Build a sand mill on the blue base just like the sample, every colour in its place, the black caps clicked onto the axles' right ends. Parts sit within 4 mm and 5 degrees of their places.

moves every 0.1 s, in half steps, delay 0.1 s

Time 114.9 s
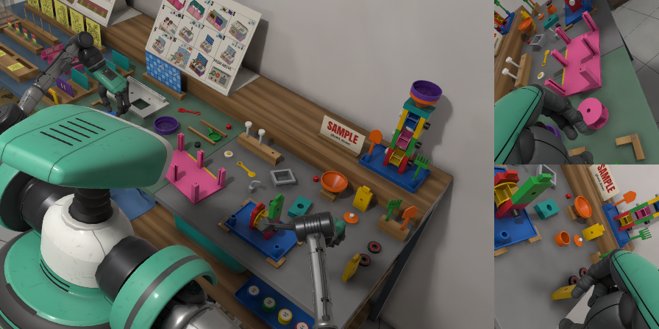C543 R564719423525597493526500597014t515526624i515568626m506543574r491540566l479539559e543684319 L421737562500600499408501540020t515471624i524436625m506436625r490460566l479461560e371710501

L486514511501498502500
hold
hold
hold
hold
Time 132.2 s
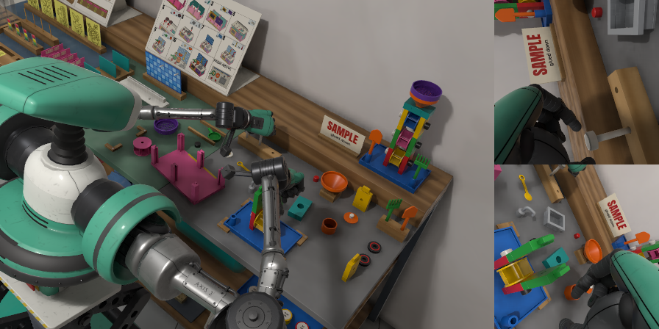C543 R545719458525597493526500597014t515526624i515568626m506543574r491540566l479539559e523685354 L538744558513564576402500517020t515478624i516428626m506457574r490460566l478461559e424717530

L500506500
hold
hold
Lt500499501i500502500
L499496498t500496501i500505500
Lt500495500i500506500
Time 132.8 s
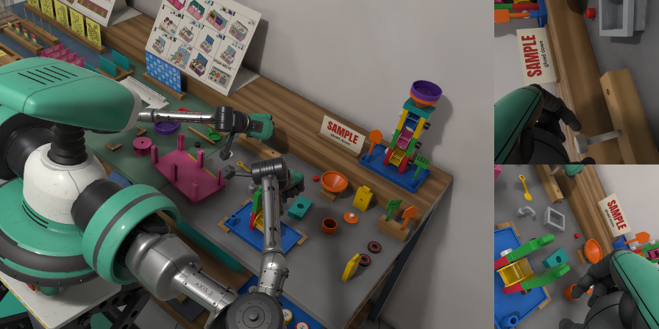C543 R545719458525597493526500597014t515526624i515568626m506543574r491540566l479539559e523685354 L538746558513564576402500517020t515478624i516429626m506457574r490460566l478461559e424717529

Lt500494500i500506500
Lt500494500i500506500
Lt500495500i500506500
hold
Lt500495498i500505498r500500499
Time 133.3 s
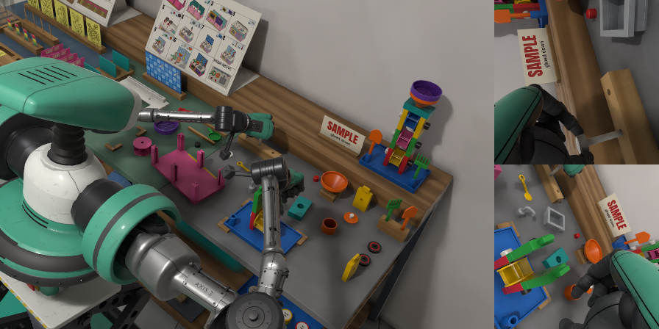C543 R545719458525597493526500597014t515526624i515568626m506543574r491540566l479539559e523685354 L538746557513564576402500517009t515471625i516437626m506457574r490460566l478461559e424717530

Lt500490497i501509497m500500497r500500497l501499498
Lt501487496i502512496
Lm500500497r500500497l501500497
Li502512496m500500497r500500497l500500498
R498496501t500497501i500503500 L500496500m500500497r500500497l500500498
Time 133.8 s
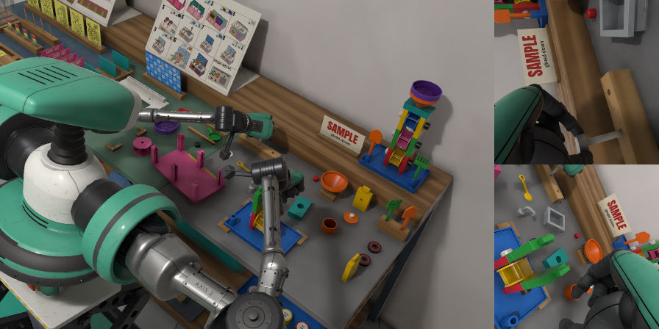C543 R545719458525597493526500597014t515526624i515568626m506543574r491540566l479539559e523685354 L538746557513564576402500517007t515469624i516438626m506456571r490460563l479460557e424717530

R490474511501494497500t500491501i500509500 L500476500m500500497r500500497l500500498
R477448523501488497500t500486500i500513500 L500454500
R458434542501480495500t500484500i500516500 L497440499m500500497r500499497l500499498
R440438560500476493500t500487500i500512500 L489442502498498501500
R429448571500476493500 L463448508m500500497r500499498l500499498
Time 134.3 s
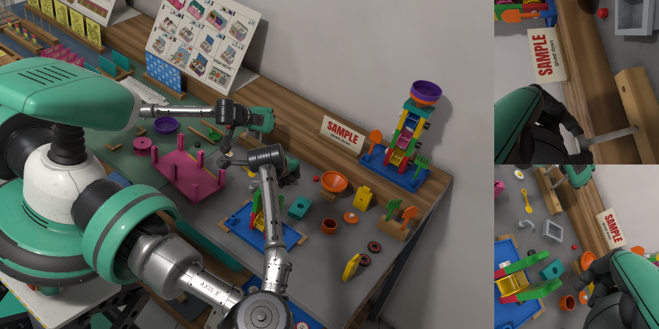C543 R540711463528596496518499598035t515512625i515582626m506543574r491540566l479539559e528690361 L538738557514564576402500518008t515470624i516438625m506456567r490460559l479460554e424714530

R421462578500476493500e553550638 L431458514
R415474579502476492500e535526631 L404462518m500499498r500499498l500499498
R412484579502476492500 L391462521
R412492579501478495500 L389464521e400492539
R414500578501478495500 L390468522m500500499r499498500e397490534
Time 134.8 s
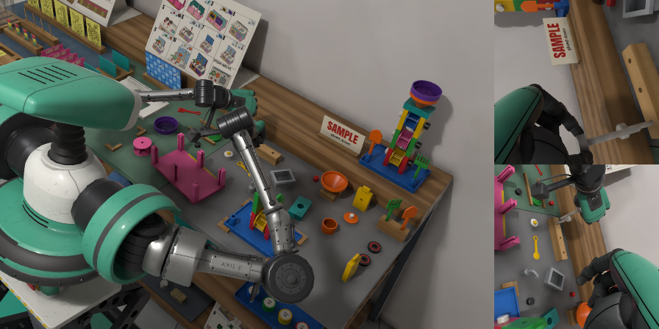C543 R520701482535594504497497600046t515505625i515588626m506543574r491540566l479539559e540701394 L520726561513564576401500517008t515470624i516438625m506455564r490458556l478458551e409713539

R415508579501478495500 L389472525
R414514578503478493500 L386474524498500501500
R414518578503480493500 L384476525
R414522575503480493500 L384478525
R416528574502480496500 L384482525
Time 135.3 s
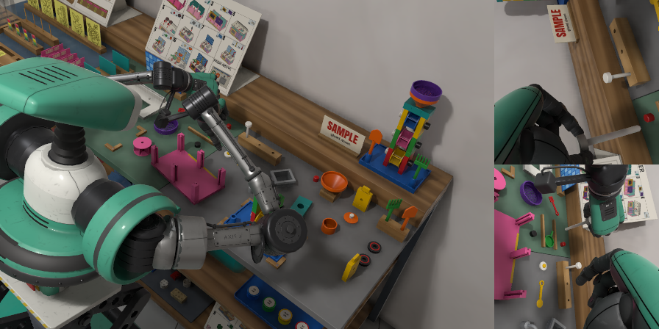C543 R498704503539592511478498597046t515505625i515588626m506543574r491540566l479539559e538702423 L491719567514564576402500518008t515470624i516438625m507455563r489457556l478458551e381711545

R419534575502480496500e466502575 L384484525498498501500
R421538574502482496500e462502569 L383486526
R420542572504484495500 L384488528
R420548569504484495500 L384490528
R422554568502482496500 L383492526
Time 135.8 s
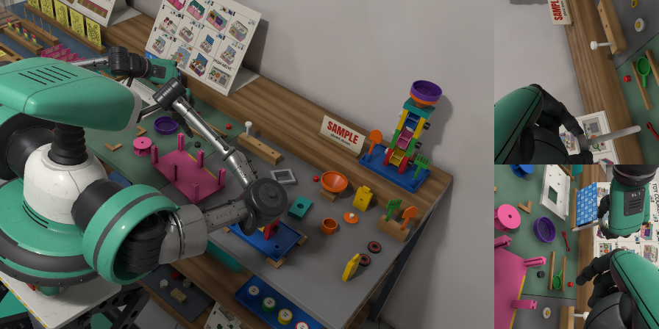C543 R477712522540590518462498593046t515505625i515588626m506543574r491540566l479539559e528703443 L462715573513564576401500517008t515470624i516438625m507455563r489457556l478458551e351703539

R426558568502484496500 L381494527
R427562565502486496500 L382496529
R431568563503486498500 L385498530e422428405
R433572559502486499500 L385502530e439440406
R438574556502488499500 L385506530e450454409
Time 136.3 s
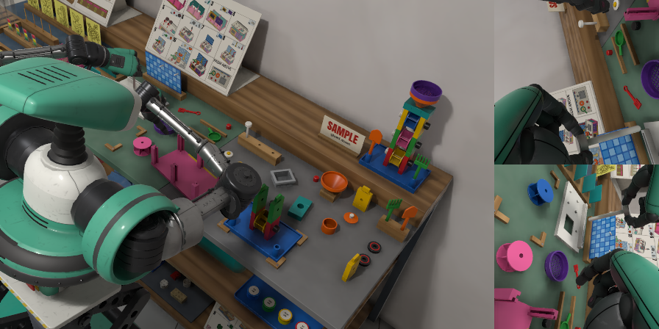C543 R457727540542588524450500587046t515505625i515588626m506543574r491540566l479539559e514707457 L432714580513564576401499517008t515470624i516438625m507455563r489457556l478458551e325684517

R442574551502490499500e455508530 L385510530e462472418
R453566542503492498500e468486524 L385514530500500500500
R466552532502494499500e478476518 L388520530
R483530518501496502500e490482511 L392530530
R497512507e501492502 L401538529
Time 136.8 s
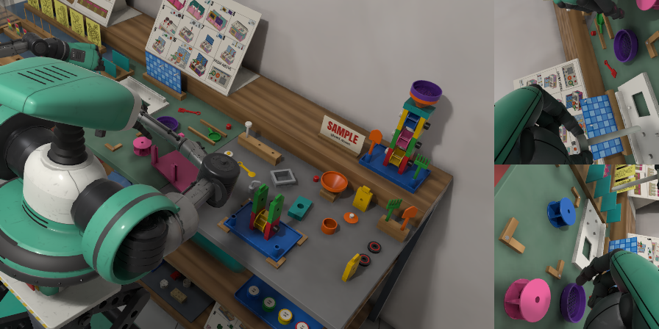C543 R443744552542586528443501582046t515505625i515588626m506543574r491540566l479539559e503707465 L403717588513564576401500517008t515470624i516438625m507455563r489457556l478458551e315679497

L424544525
L451540520
L476528510
R500500500
hold
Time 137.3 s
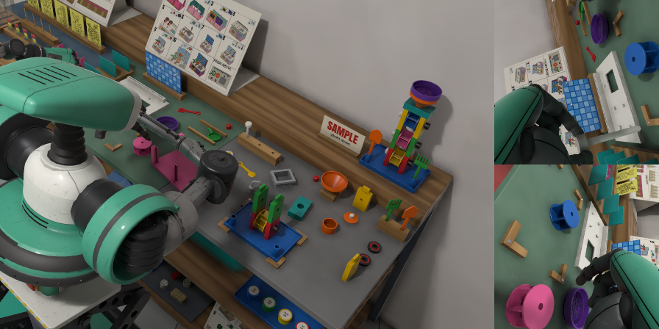C543 R443746553541587528443500582046t515505625i515588626m506543574r491540566l479539559e503706465 L386727594513564576401500517008t515470624i516438625m507455563r489457556l478458551e313686493

hold
L500498500
hold
R501508497
R500526496
R500542496
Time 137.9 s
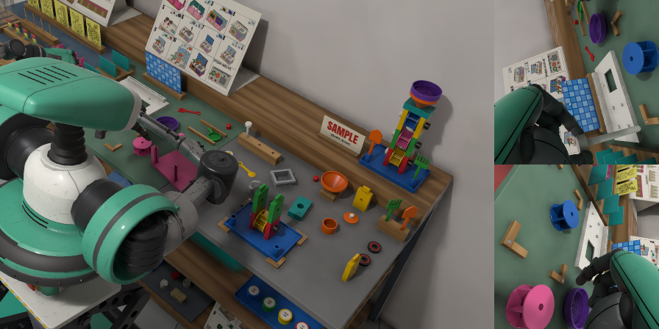C543 R443747553541587528443500582046t515505625i515588626m506543574r491540566l479539559e503707465 L385727594513564576401500517008t515470624i516438625m507455563r489457556l478458551e313686493

R501546497
R502542499502500499500
R502532499
R501520497
R499508498
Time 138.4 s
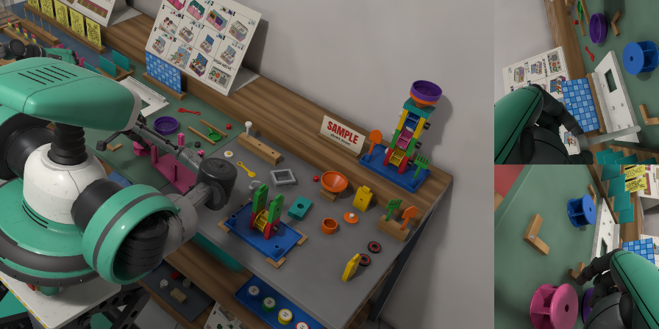C543 R443757552541586529443500582046t515505625i515588626m506543574r491540566l479539559e502711464 L386727594513564576401500517008t515470624i516438625m507455563r489457556l478458551e313686493

hold
hold
R500498500
Rt500503500i500496500
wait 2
Rt500502500i500496500
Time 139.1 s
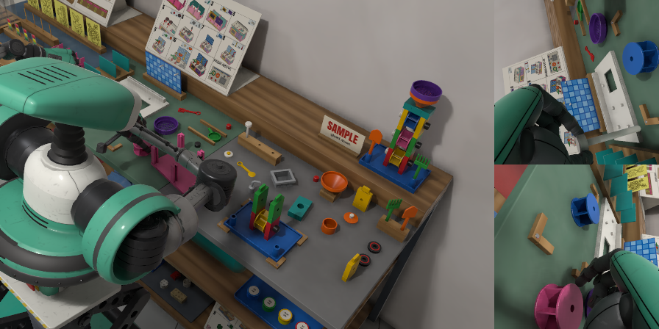C543 R443758552541586529443500582043t515507625i515585626m506543574r491540566l479539559e502712464 L386727594513564576401500517008t515470624i516438625m507455563r489457556l478458551e313686493

Rt500502500
Rt500502500i500496500
Rt500502500i500496500
Rt500503500i500495500
Ri500495500
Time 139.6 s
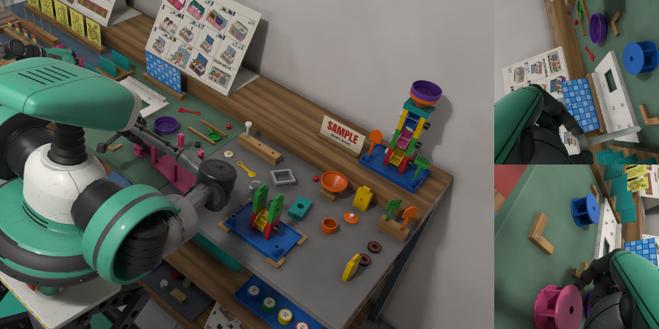C543 R443758552541586529443500582037t515509625i515579626m506543574r491540566l479539559e502712464 L386727594513564576401500517008t515470624i516438625m507455563r489457556l478458551e313686493

Rt500500499i500498500
Rt500504499i500496499m500500498r500500498l500500499
Rm500500497r500500497l500500497
Rt500507500i500494499m500500497
Rm500500497r500500497l500500498
Rm500500497l500501498
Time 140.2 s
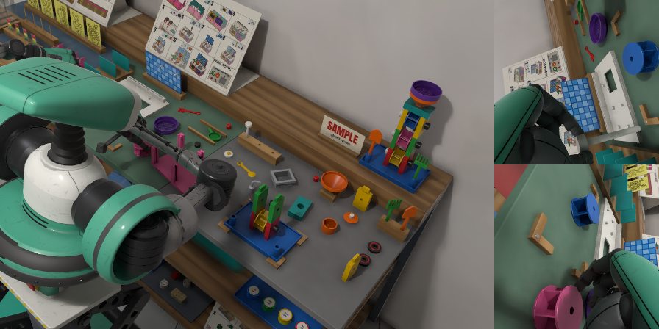C543 R443758552541586529443500582035t515510624i515577625m506543570r491540562l479540556e502712464 L386727594513564576401500517008t515470624i516438625m507455563r489457556l478458551e313686493

Rt500505500m500500497r499501498
hold
R500488500
R500468500
R500446500
R502432499e506464506
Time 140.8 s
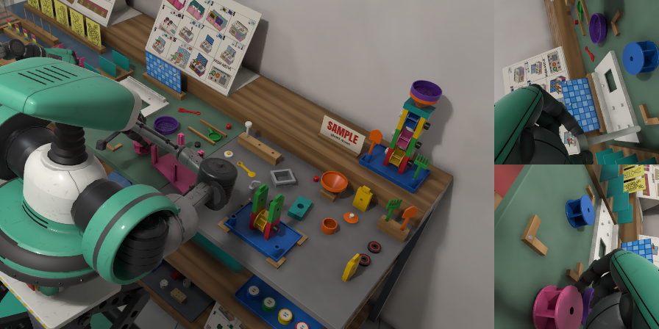C543 R443754552541586529443500582035t515510624i515577625m506543568r490541561l478541555e503711464 L386727594513564576401500517008t515470624i516438625m507455563r489457556l478458551e313686493

R502420499e507452508
R501406502e505424509
R501398502e504402507
R500392500e501392502
R500396500e496402498
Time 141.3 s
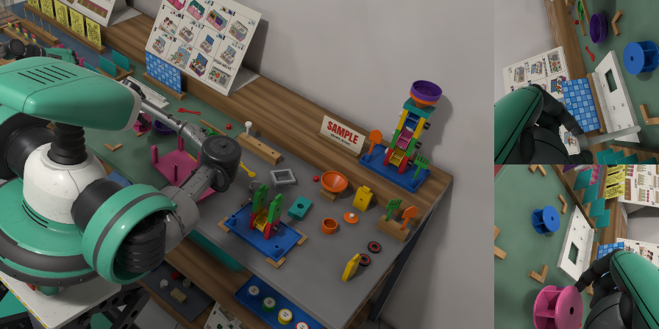C543 R443731552541586529443500582035t515510624i515577625m506543568r490541561l478541555e504695466 L386727594513564576401500517008t515470624i516438625m507455563r489457556l478458551e313685493

R501394502e492402491
R500396500e486400485
R500396500e484406482
R499408498e481428484
R500428500e483444484
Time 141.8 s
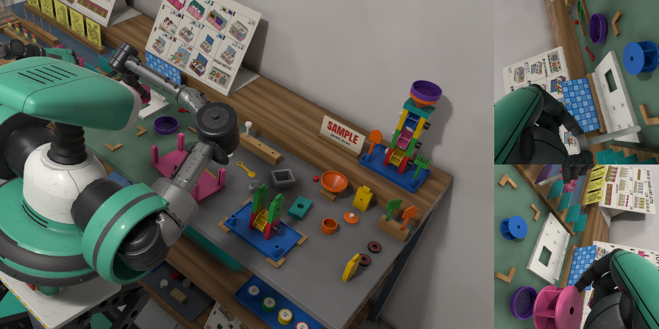C543 R443704552541586529443500582035t515510624i515577625m506543568r490541561l478541555e501670463 L386727594513564576401500517008t515470624i516438625m507455563r489457556l478458551e313685493

R501456502e488464488
R501476502
hold
hold
hold
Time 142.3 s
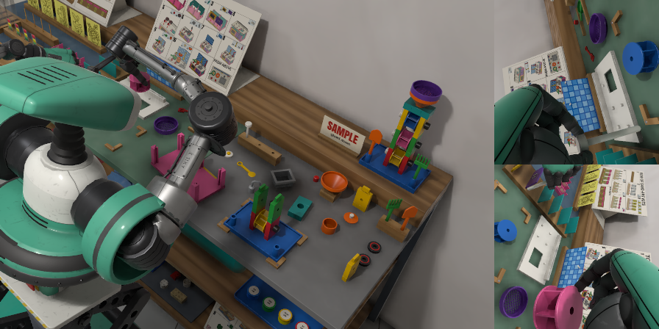C543 R443697552541586529443500582035t515510624i515577625m506543568r490541561l478541555e499661461 L386727594513564576401500517008t515470624i516438625m507455563r489457556l478458551e313686493

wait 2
B499495500
B497485501
B494474501
R506494491t499506500i501494500r500501499l500500499 B491463501
R506494491501498502500 B489454501
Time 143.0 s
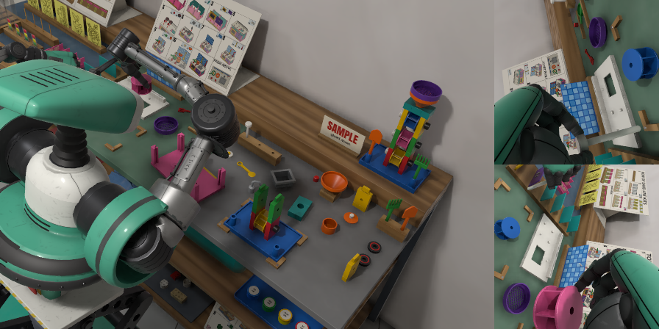C543 R446697549541586529443500582035t515510624i515577625m506543568r490541561l478541555e502661457 L388728590513565575401500517008t515470624i516438625m507455563r489457556l478458551e316686488

B488447502
B487444502
R500500500 B486441502
B486440502
B487441502
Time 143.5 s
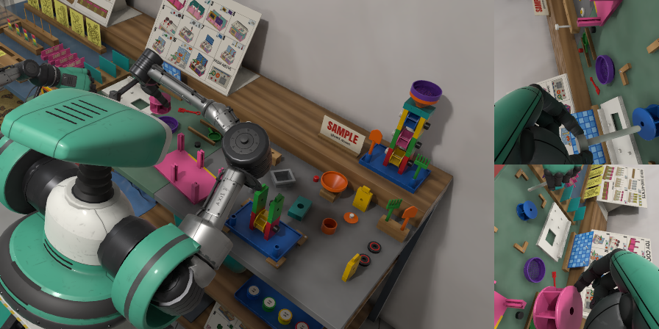C543 R462697526540587530441500581035t514510624i515577626m506543568r490542560l478541554e519662435 L404727567512564576401500516008t515470624i516438625m507455563r489457556l478458551e332686466

B488446502
B489453501
B491462501
B493471501
B496482501
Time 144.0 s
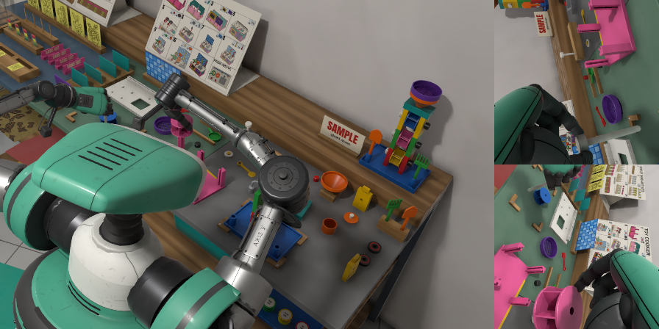C543 R478696504540587530441499581035t514510624i515577626m506543568r490542560l478541554e535662414 L420726545512564576401500516008t515470624i516438625m507455563r489457556l478458551e348685444

Rt501506500l501500500
hold
hold
hold
hold
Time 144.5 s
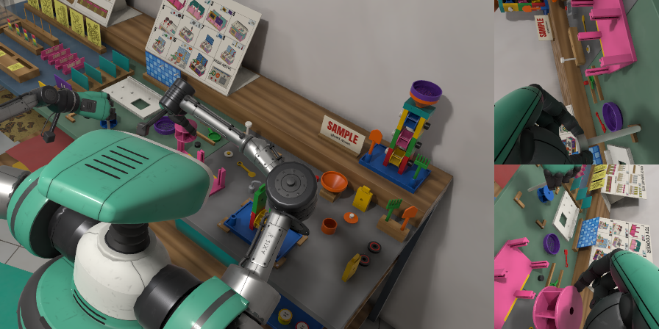C543 R480697502540587530441500581035t514510624i515577626m506543568r490542560l479541554e538662411 L422727542512564576401500515008t515470624i516438625m507455563r489457556l478458551e351685440

hold
hold
hold
R523496488500508512500 L526500489491494496500
R552490473501516525500 L553498475479488492500
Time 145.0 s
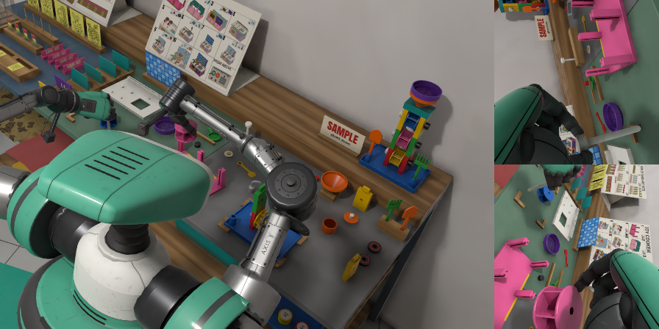C543 R480697501540587530441499581035t514510624i515577626m506543568r490542560l479541554e539662410 L422727542512565575401500515008t515470624i516438625m507455563r489457556l478458551e351685440

R584490461501522537500 L582496462468484486500
R598494453501526544500e598526434 L596494458462480483500
R603500450500530547500e601534420 L602496457457478484500
R600502449499530549500e592542412 L602496457455476483500
R600504449499530549500e583546405 L601494458453474480500
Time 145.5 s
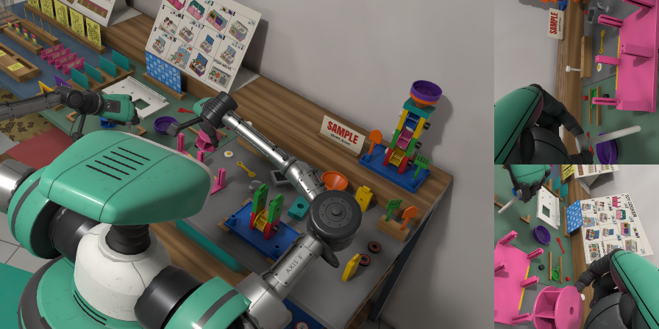C543 R499696491517595525461483590035t514510624i515577626m506543568r490542560l479541554e559667397 L442727532510582556401512499008t515470624i516438625m507455563r489457556l478458551e355677448

R602510448499530549500t502506500e574554399 L600496456453474480500
R602512448500532551500e561552396 L600496456453474480500
R602516448500532551500 L600496456451474481500
R600520449499532552500 L600500456450474479500
R598522450499532552500 L598502457450474479500
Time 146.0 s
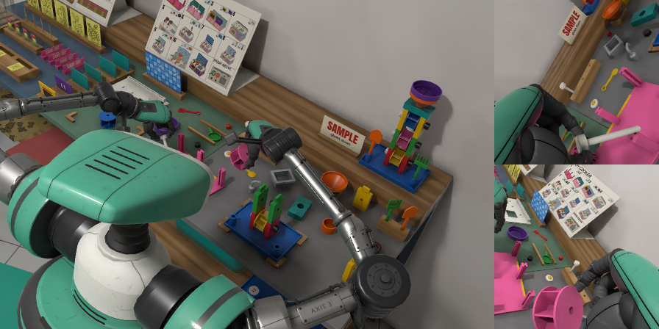C543 R523698478480594527497471596035t516510625i515577626m506543568r490542560l479541554e577680371 L467727520515597521407521469008t515470624i516438625m507455563r489457556l478458551e363681464

R595524452500532554500 L598506457451474481500
R589528453502532553500 L598510457451474481500
R582532458502532553500t499506500e497526406 L597514455451472481500t502488497
R577536461500532551500e492520416 L594518455451472481500
R565542468500532551500 L591524454454474481500
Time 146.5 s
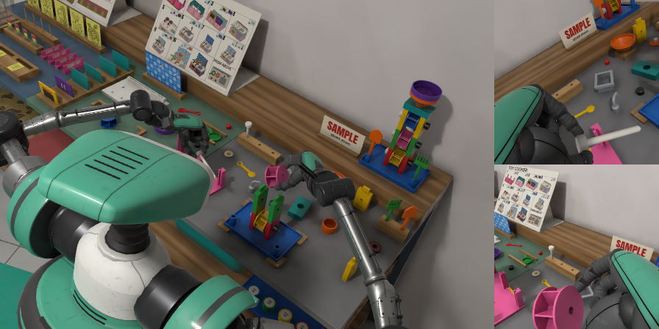C543 R546704467448576539537479591035t516510625i515577626m506543568r490542560l479541554e580692344 L493729507531593483421515440008t515470624i516438625m507455563r489457556l478458551e377701480

R551546476499532549500 L587532454456476482500
R532544488500526542500 L571534462465480484500
R517536497500518531500 L549530473475486489500
R504520500500510516500 L524518486487492494500
R500506500
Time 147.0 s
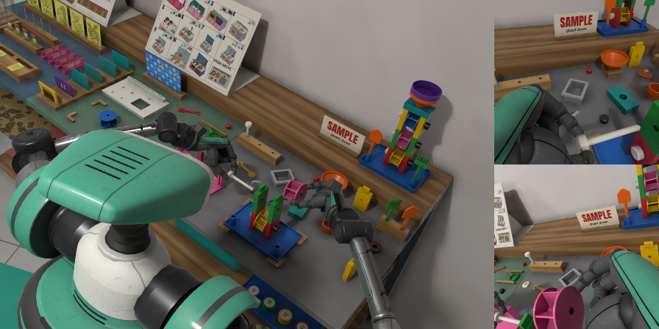C543 R557714462433552553562499579035t515510625i515577626m506543568r490542560l479541554e578696332 L513736497548578460436501424008t516470625i516438625m507455563r489457556l478458551e391715484

hold
L499498498500500500500
hold
hold
hold
R502498499 L501498497
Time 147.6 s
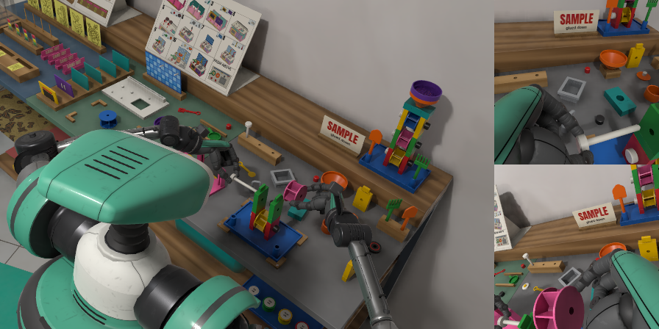C543 R557714462433550555563500577035t515510625i515577626m506543568r490542560l479541554e578697332 L514736496550576459437500423008t516470625i516438625m507455563r489457556l478458551e391716484

hold
L502500499
R500500500
hold
L501500497500502500500e499492503
L500500493500504500500
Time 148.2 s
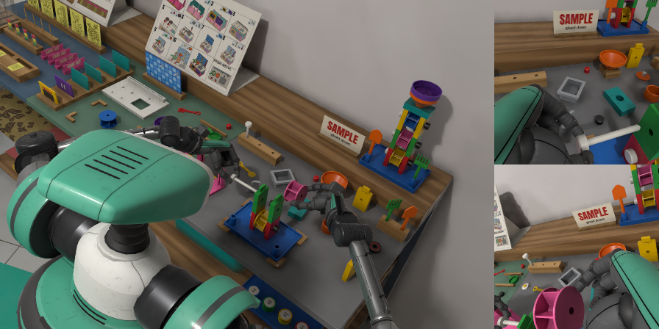C543 R557714462433550555563500577035t515510625i515577626m506543568r490542560l479541554e578697332 L515736496550577459437500423008t516470625i516438625m507455563r489457556l478458551e392716484

L501502490501504502500
L502504487501504502500
L503502489500504500500
hold
hold
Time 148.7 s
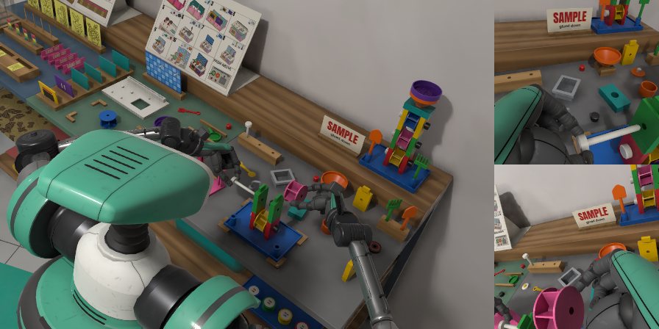C543 R557714462433550555563500577035t515510625i515577626m506543568r490542560l479541554e578697332 L515737493548577458434500425008t516470625i516438625m507455563r489457556l478458551e392715485

hold
Rt502506500
L502500496
L505500492500498500500
L505500492
L506500494
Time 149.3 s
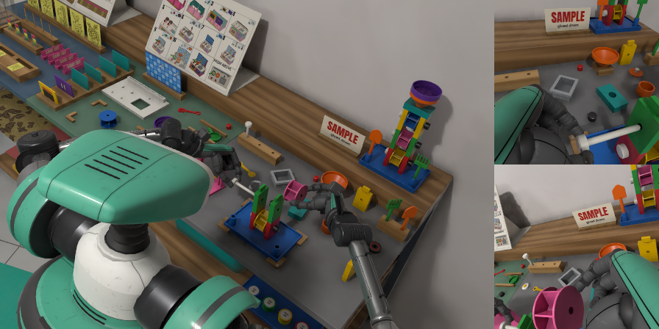C543 R557714462433550555563500577035t516510625i515577626m506543568r490542560l479541554e578697332 L516737492548577458434500424008t516470625i516438625m507455563r489457556l478458551e392716485

Rt499506500 L504500495
L505498497
L507498496
hold
hold
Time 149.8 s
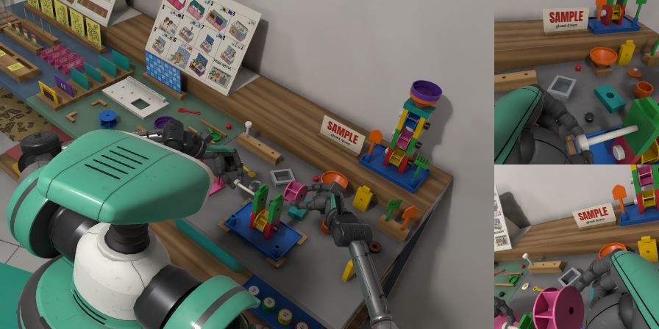C543 R557714462433550555563500577035t515510625i515577626m506543568r490542560l479541554e578697332 L517737491548577458435500424008t516470625i516438625m507455563r489457556l478458551e394717485

hold
R481498511503500505500 L499498498
R463498524508500509500 Lt500487497
R450500533509500511500
R449502535509500511500
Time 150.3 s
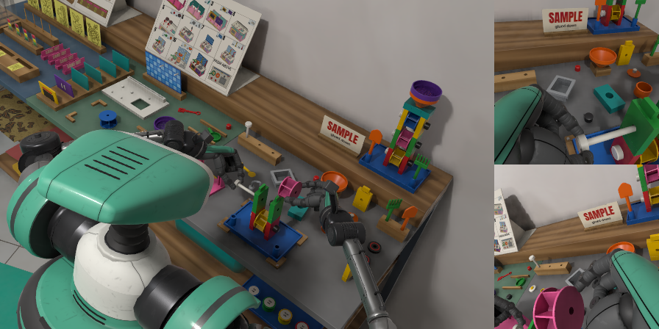C543 R551714467431545557563500578035t515510625i515577626m506543568r490542560l479541554e578698336 L517737491548577458435500424008t515470625i516438625m507455563r489457556l478458551e394717485

R453504531508500509500
R465508523506502506500
R480514514502502503500
R490518506e501504509
R498512501
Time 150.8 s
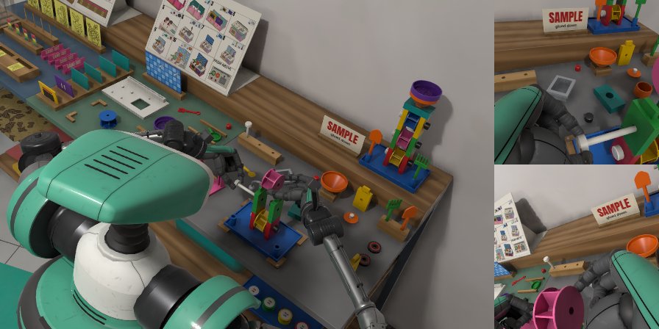C543 R543716472429539558563500577035t515510625i515577626m506543568r490542560l479541554e579701342 L517737491548577458435500424008t515470625i516438625m507455563r489457556l478458551e394717485

hold
R500500500
hold
hold
R500504500
R499508498
